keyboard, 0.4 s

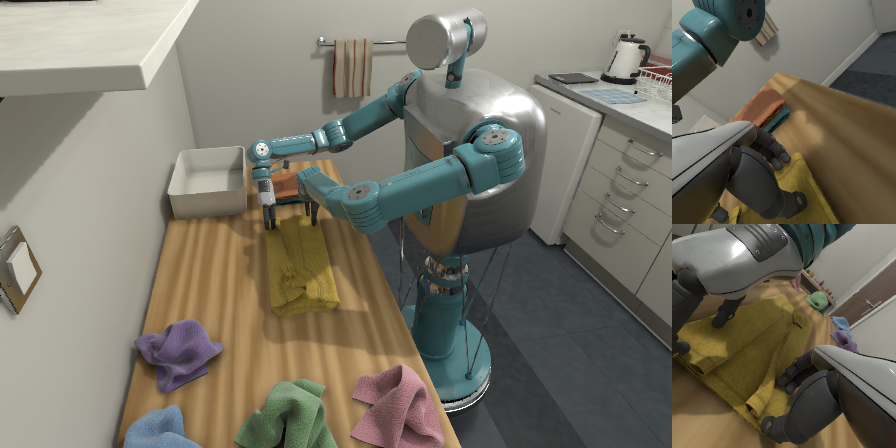R -209 745 1114, 0 100 0, 17 0 -98, 43, tips 15 18 124, 21 76 125, 4 75 125. L -75 746 1138, 0 100 0, 18 0 -98, 42, tips 15 -18 124, 21 -75 125, 4 -75 125. Base. Camera 772, 0 56 83, 100 0 0

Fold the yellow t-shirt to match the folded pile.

R> f2 x1 L> f2
